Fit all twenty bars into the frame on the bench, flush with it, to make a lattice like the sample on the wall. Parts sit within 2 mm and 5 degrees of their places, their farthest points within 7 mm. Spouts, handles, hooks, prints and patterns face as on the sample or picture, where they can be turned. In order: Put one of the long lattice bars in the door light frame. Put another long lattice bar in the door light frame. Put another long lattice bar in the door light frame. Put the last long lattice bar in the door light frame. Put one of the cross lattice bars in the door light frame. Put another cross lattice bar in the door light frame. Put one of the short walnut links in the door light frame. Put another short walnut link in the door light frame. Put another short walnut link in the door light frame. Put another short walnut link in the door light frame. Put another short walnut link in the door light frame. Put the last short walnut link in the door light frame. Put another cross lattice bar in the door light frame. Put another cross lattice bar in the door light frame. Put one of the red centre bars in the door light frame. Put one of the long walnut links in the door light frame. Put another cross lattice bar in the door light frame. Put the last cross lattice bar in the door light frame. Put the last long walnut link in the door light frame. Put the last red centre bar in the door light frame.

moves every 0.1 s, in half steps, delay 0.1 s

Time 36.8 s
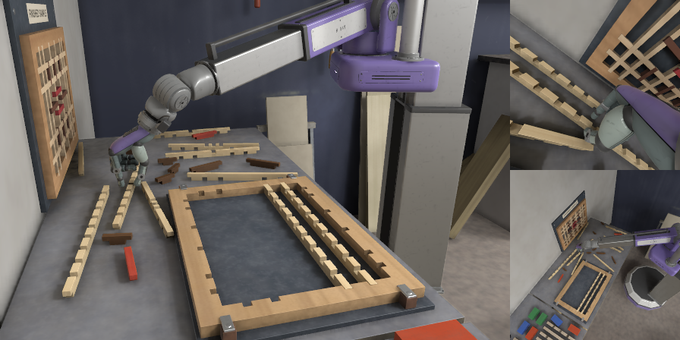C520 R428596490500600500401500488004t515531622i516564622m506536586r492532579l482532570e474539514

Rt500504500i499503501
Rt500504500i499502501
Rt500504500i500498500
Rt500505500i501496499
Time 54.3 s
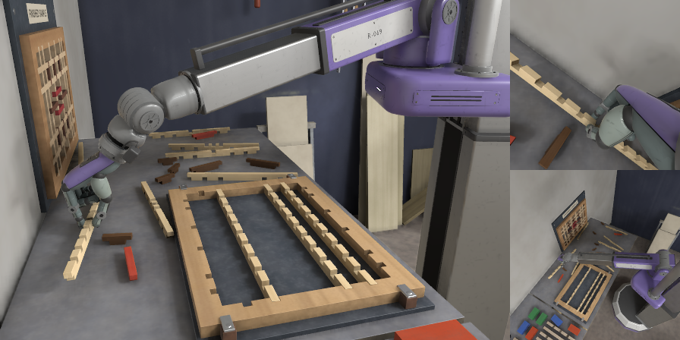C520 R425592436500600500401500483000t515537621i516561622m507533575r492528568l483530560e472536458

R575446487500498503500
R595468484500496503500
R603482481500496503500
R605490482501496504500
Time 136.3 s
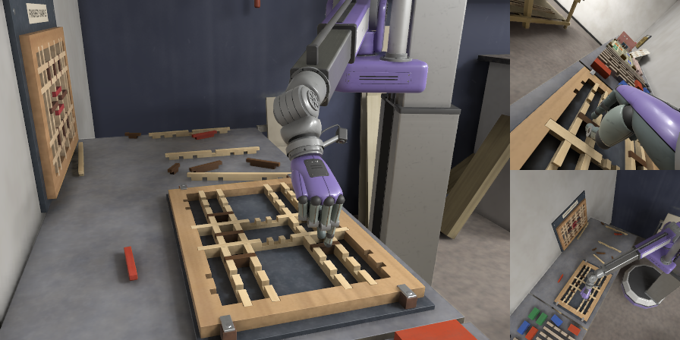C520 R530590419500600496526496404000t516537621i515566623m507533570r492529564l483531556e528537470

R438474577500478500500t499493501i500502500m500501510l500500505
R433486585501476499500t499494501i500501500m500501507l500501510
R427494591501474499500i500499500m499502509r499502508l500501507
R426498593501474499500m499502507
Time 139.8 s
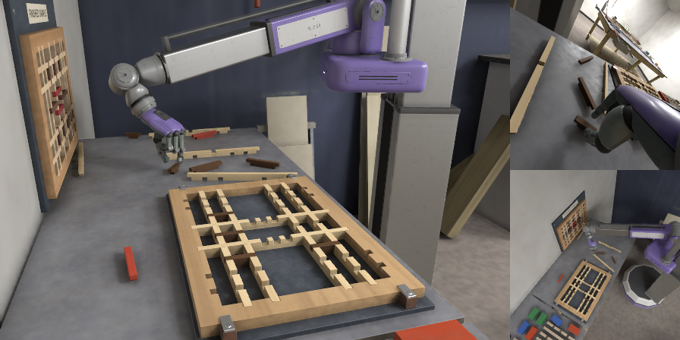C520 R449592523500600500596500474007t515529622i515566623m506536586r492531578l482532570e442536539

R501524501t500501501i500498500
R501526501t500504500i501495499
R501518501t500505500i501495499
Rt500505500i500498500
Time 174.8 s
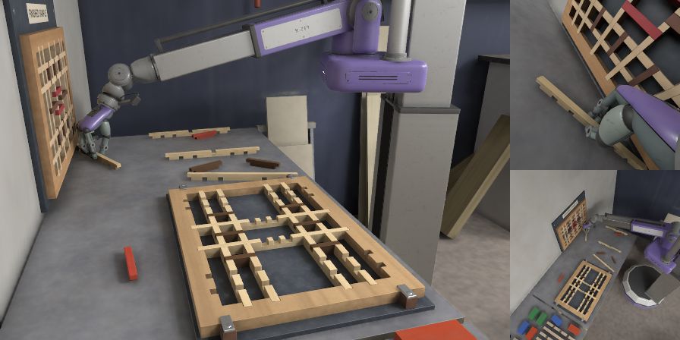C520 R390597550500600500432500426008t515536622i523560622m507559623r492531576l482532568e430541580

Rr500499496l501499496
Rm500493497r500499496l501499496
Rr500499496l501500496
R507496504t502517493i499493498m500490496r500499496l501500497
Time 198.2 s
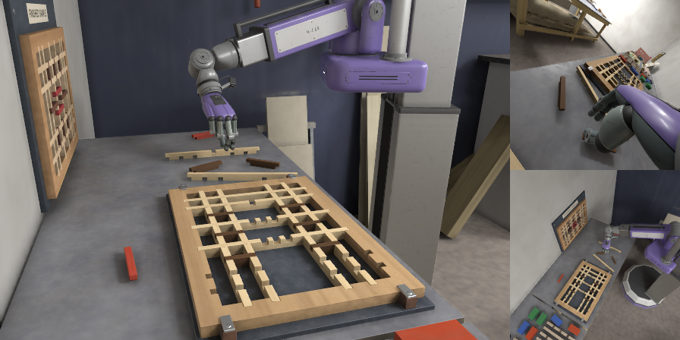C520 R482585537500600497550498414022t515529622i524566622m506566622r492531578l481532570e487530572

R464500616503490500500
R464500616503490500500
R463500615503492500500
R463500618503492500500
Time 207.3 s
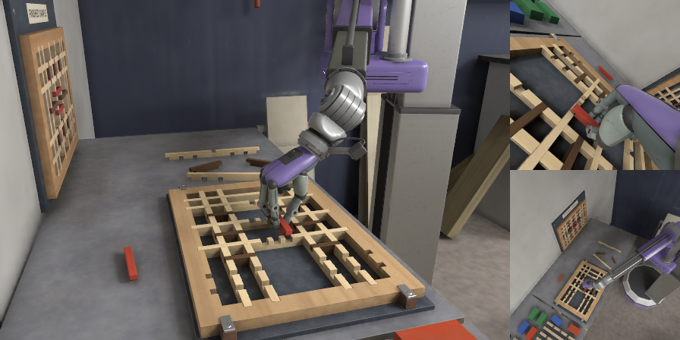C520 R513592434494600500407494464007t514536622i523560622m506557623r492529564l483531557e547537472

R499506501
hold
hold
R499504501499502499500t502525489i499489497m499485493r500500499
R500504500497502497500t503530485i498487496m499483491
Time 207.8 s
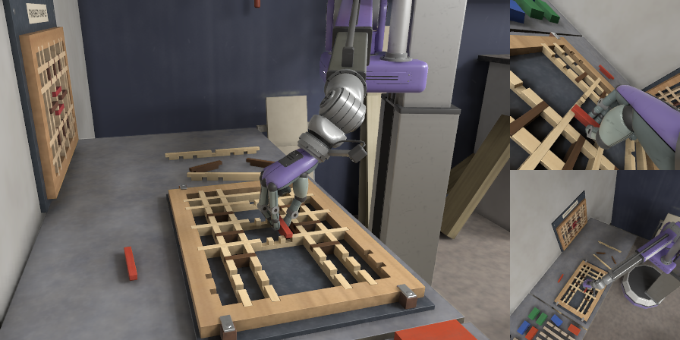C520 R513593434494600500407494464007t514536622i523559622m506557623r492529564l483531557e547538471

R500506500i498487496m500482491
R500508503497500497500
R499510501
R499512501
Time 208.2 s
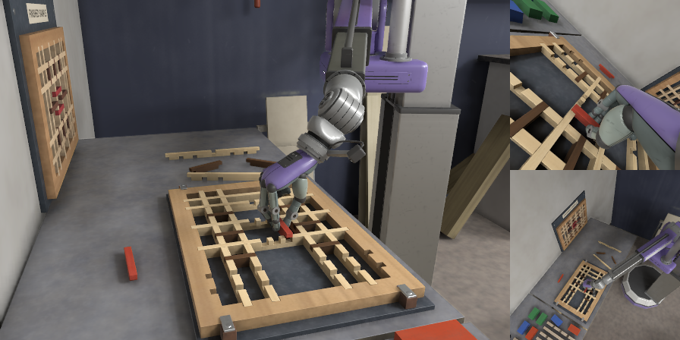C520 R513593434495600499406495465006t514537622i523559622m507557623r492529564l483531556e546539472

R499516501496500499500
R500518503
R501516501496500499500
hold
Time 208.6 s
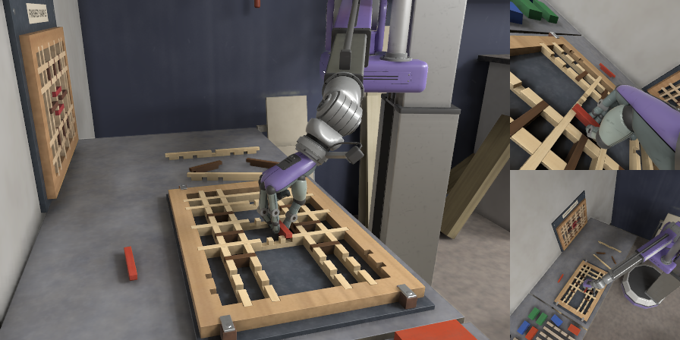C520 R513594434496600496406495465006t514537622i523559622m507557623r492529564l483531556e546540473

hold
R500504503t502523490i499490497m499486493
R500500503t501508497i500496499m499495498
R500498503t500499500i500501500m499500500r500500501l501500500
Rt499500500i499500500m499500500r500500499l501500500
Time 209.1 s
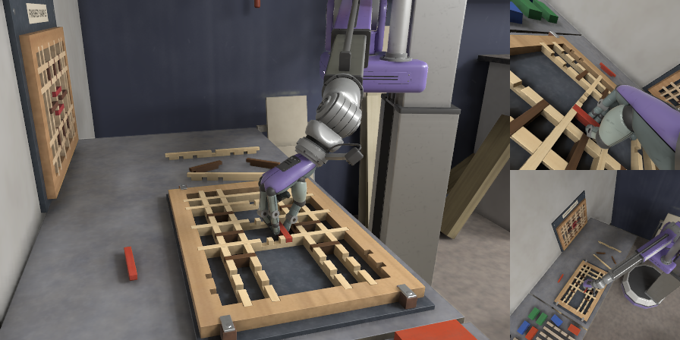C520 R513595434496600496406495465007t515537622i523559622m508558623r492529564l483531556e546540473

Rt499500500r500500499l499500500
Ri499500500m500500499r500500499l499500500
Rt500498499i500502500m500502499l500500501
Rt500496499i500504500m500504499l501500500
Ri500504500m500504500
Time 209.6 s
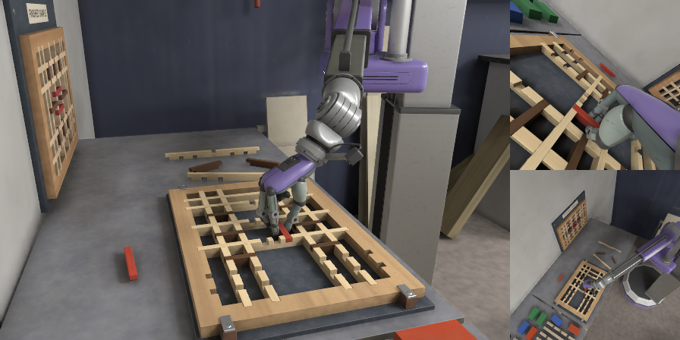C520 R513595434496600496406495465011t514534622i522561623m506560623r492529564l482531556e546540474

Rt500496500i500501500m500502500
Rt500496501i500499500
R501494501t500495501i500498500
R500474503i500498500
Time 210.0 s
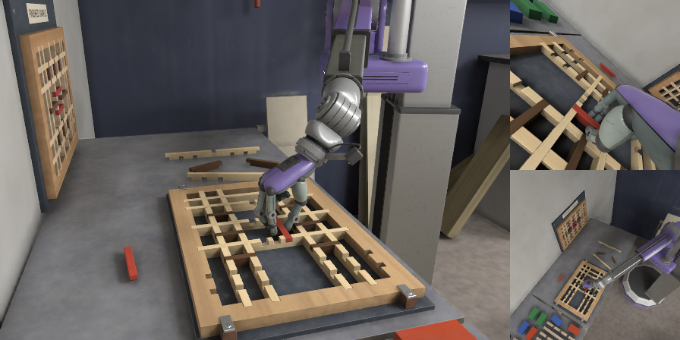C520 R513595434496600495406495465015t514533621i522564623m507563623r492529564l483531556e546540474

R497456509500502500500
R485452535500512500500t500499501m500501500r500500503l500500502
R469460565501524499500t500499500i501503500m500504500r499501506l500500508
R457476592501532499500m500503500l500500506
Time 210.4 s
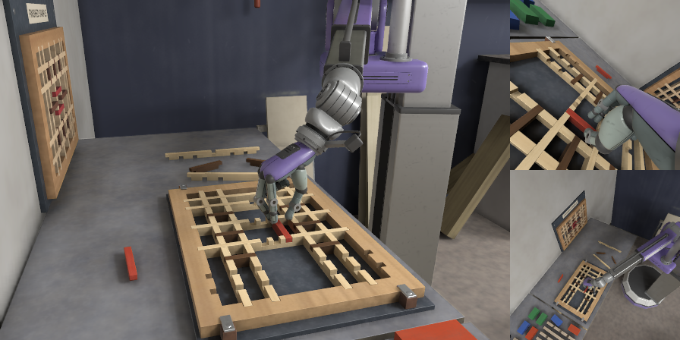C520 R512589436496600496405495468019t514529622i522562623m507563623r492529565l483531556e545535475

R449486604501538499500i501503500l500501509
R447494608501540499500r500501507l500501505
R449496609501540499500r500501507l500501505
R447498611503540500500t501500501r500501503l500501504
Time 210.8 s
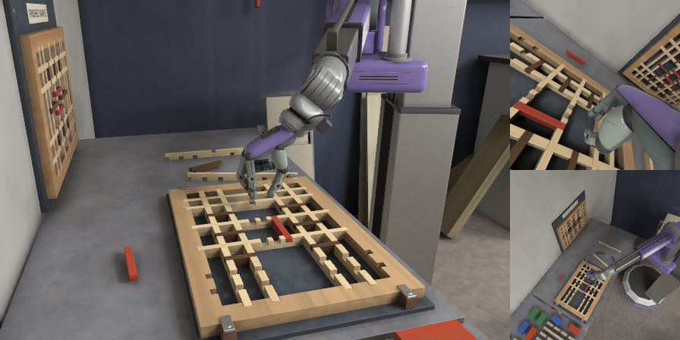C520 R503586455497600497400497491022t514529621i523565623m507566623r492530573l482531565e540531487

R449498609503540500500r500501502l500501504
R449500609501540499500
R447500611501540499500
R447500611501540499500
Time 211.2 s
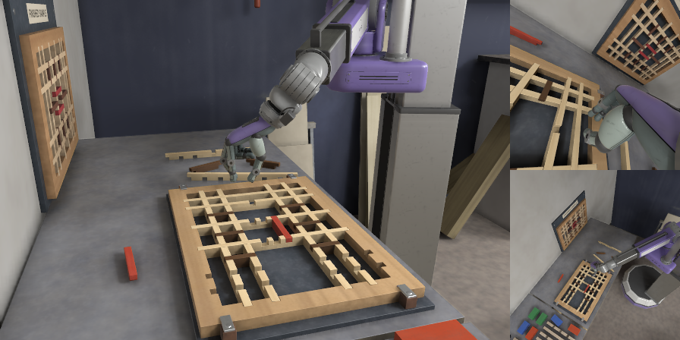C520 R494585477497600498402497518022t515528622i523565623m507566623r492531578l482532570e532531500

R447500611501542499500
R447500611501542499500
R447500611503540497500
R449504609503540497500
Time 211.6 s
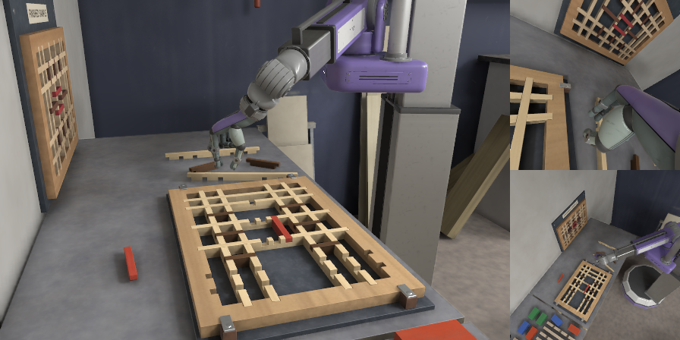C520 R483586499498600499410499545022t515529622i523565623m507566623r492531578l482532570e523530512

R449508606501540499500
R453512597501536499500
R461516582501530499500
R474522555500520500500
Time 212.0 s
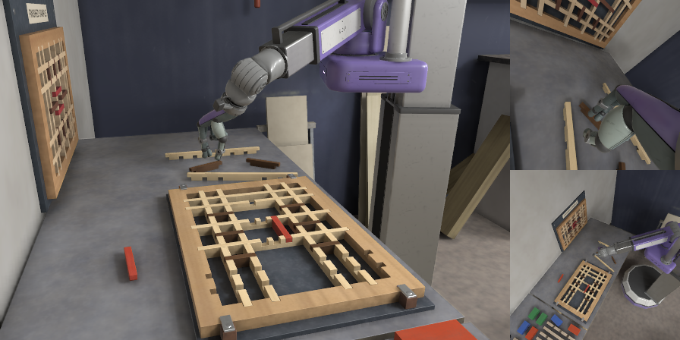C520 R475587517500600499423500564022t515529622i523565623m507566623r492531578l482532570e512531524

R485526533501512501500
R493518516
hold
hold
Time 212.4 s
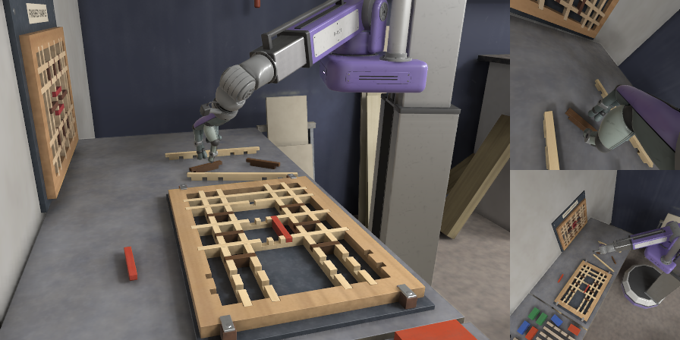C520 R470591527500600500432500573022t515529622i523565623m507566623r492531578l482532570e507535528

R501498501
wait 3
R501498501
hold
hold
R501514501
R500528500t500503500i500496500m500498500
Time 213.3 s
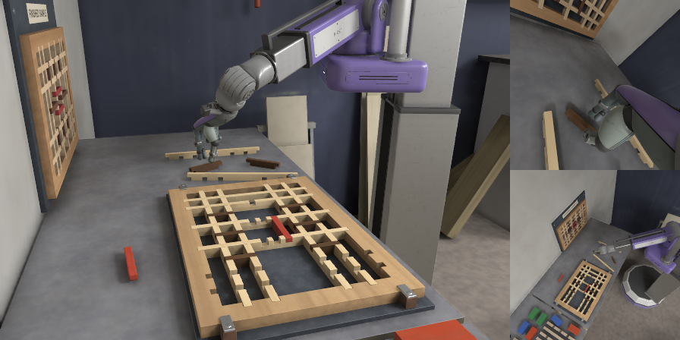C520 R470592527500600500432500573022t515529622i523565623m507566623r492531578l482532570e507535528

R500528500t500506500i500493499m500494500
R501518501t500506500i500493499
R501508501t500506500i500495499m500494500
Rt500505500i500496499m500494500
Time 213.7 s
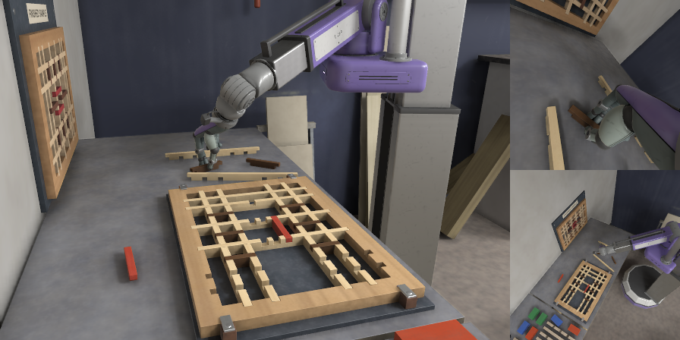C520 R470597527500600500432500573011t515534622i524559622m507561623r492531578l482532570e507539528

Rt500500499i500501500m500494500
Rt500503498i500499500m500499499
Rt501509497i499497499m499498498r500499498l500500499
Rt501514495i499494498m499496497r500499496l501499496
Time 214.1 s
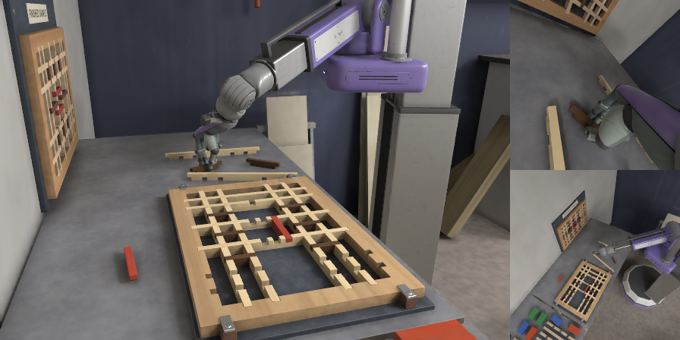C520 R470597527500600500432500573010t515534622i524559622m507558623r492531578l482532570e507539528

Rm499494497l502499496
Rt501512496r500499496l502500496
Rr500499496l501500496
Rr500499496l501499496
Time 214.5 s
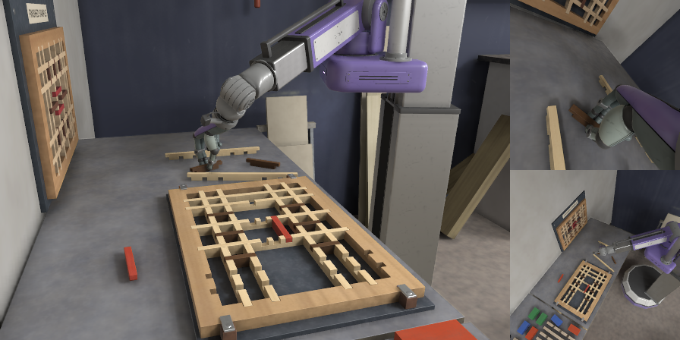C520 R470597527500600500432500573008t515536622i524559622m506558623r492530574l483531565e507539528

Ri499494499r500499496l501499496
Rr500499496l501500496
Rr500499496l500500497
R501486501t502516493i498491497m500491496r500499496l500500498
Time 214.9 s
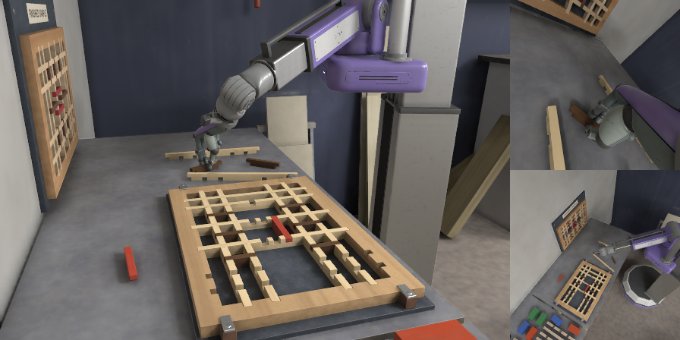C520 R470597527500600500432500573008t515536622i524559622m506558623r492529570l484531560e507539528

R501466501t502518493r500500496l500500498
R506452491500496500500i498491497
R514448469500488500500t502518493m499491496r500500497
R525456446500476500500r500500497
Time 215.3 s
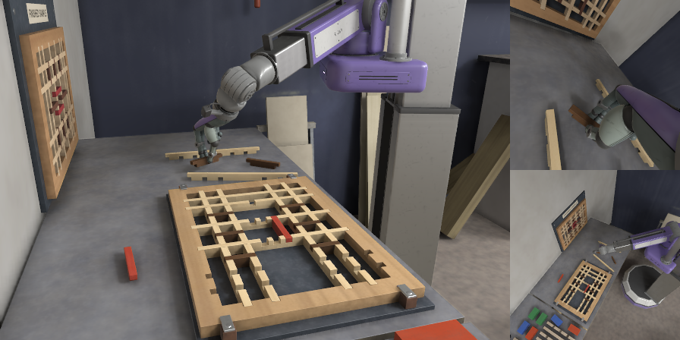C520 R471591526500600500431500572007t515536622i523558622m507558623r492528566l483531557e508535528

R533470426500468500500
R539486418500464500500
R540494413500462500500
R540498413500462500500
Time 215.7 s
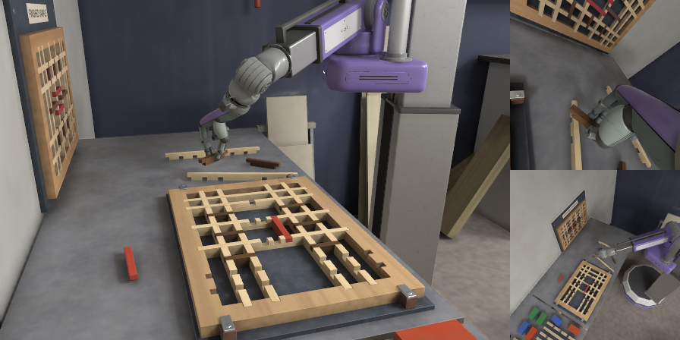C520 R477586511500600501417499556007t515536622i523558622m506558623r492528565l483531556e515530520

R539498415499462501500
R539500415499462501500
R539498415500462500500
R539498415500464500500
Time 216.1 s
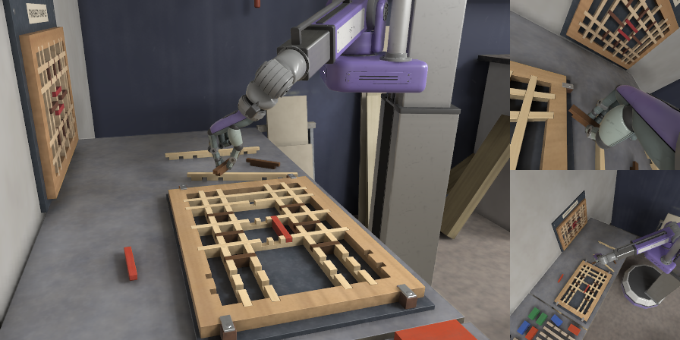C520 R484586496499600501406498535007t515536622i523558622m506558623r492528565l483531556e524530511

R539498415499464501500
R539500415499462501500
R539500415499462501500
R539500415499462499500
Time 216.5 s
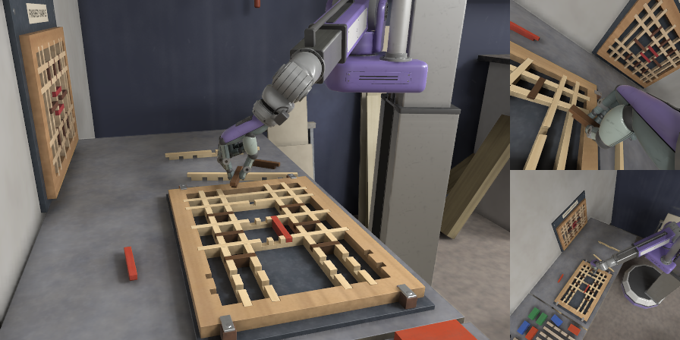C520 R492586476497600501400497507007t515536622i523558622m506558623r492528565l483531556e531531501

R539500415499462499500
R536502421497464500500
R532504430499470501500
R524508447499476501500
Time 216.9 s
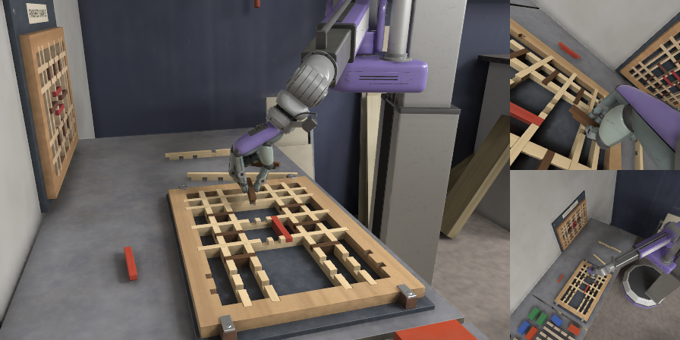C520 R500586459497600501402497482007t515536622i523558622m506558623r492528565l483531556e536531492

R515512465499484499500
R508514483499492499500
hold
hold
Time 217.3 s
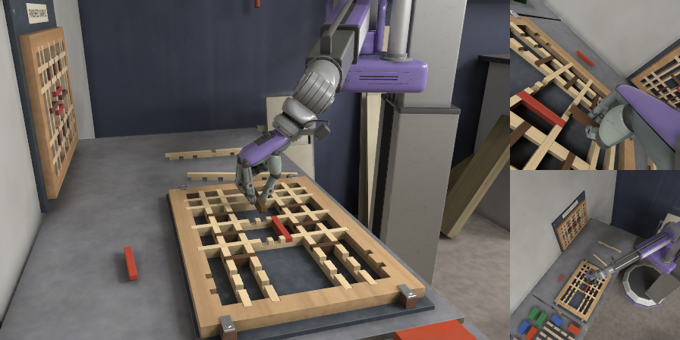C520 R503589452497600500404497473007t515536622i523558622m506558623r492528565l483531556e538533487

hold
hold
hold
R499498501
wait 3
R499502501
R499506501499498499500t501517493i499490497
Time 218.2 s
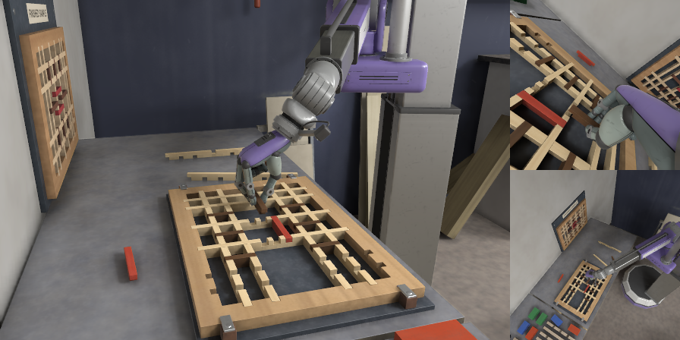C520 R503589452497600500404497473007t515536622i523558622m506558623r492528565l483531556e538534487

R499510501
R499510501500500500500
R499512501
R500514503
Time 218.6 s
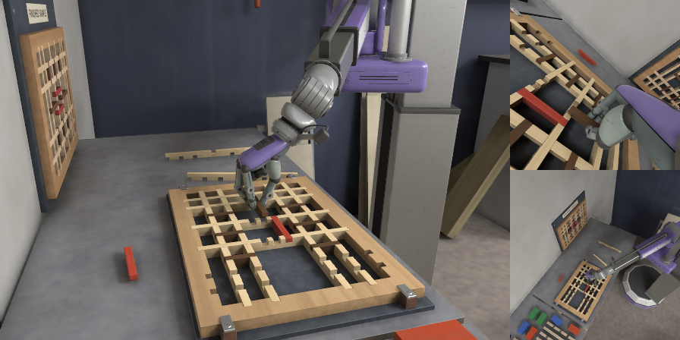C520 R502591452497600500404497473007t514536622i524557622m506558623r492528565l483531556e537535487

R500512503
hold
hold
hold
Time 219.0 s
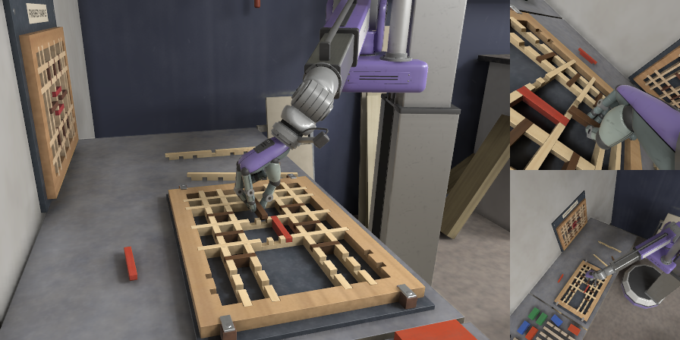C520 R502592452497600500404497473007t514536622i524558622m506558623r492528565l483531556e537537487

R501504501500504500500t503525488i497486495m499486493
R501506501499510501500t504530485i497484494m499484491
R503508503497508503500t505530485m499483491
R501510504i496484494
R501512504
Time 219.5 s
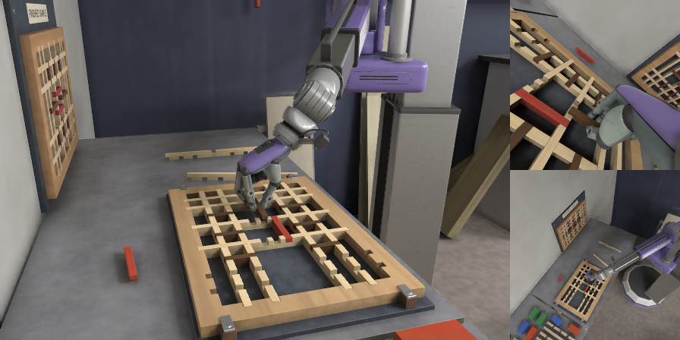C520 R502593452496600499403496477006t513536622i525557622m505558623r492528565l483531556e538537486

R501514501499500499500
R501518501
R501524501497500497500
R501524501t505531483m495484492
